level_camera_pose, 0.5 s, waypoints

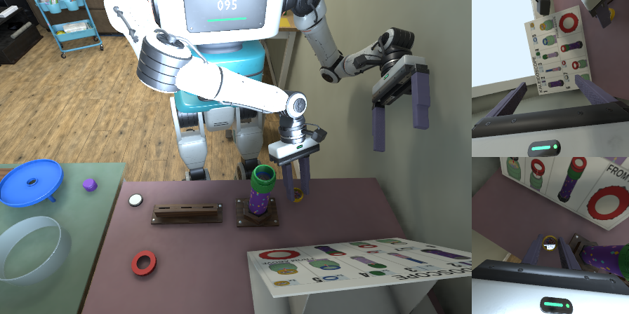R 196 586 369, 21 89 -41, -90 0 -45, 40. L 370 366 382, -17 39 -91, 1 92 39, 128. Base. Camera 1386, 2 76 65, 100 -3 0
R549647342521589459410500455040 L592592346483539409501592539128 B500500500

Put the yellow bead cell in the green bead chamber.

R540613340518592466412500452032 L593592346483539409501592539128
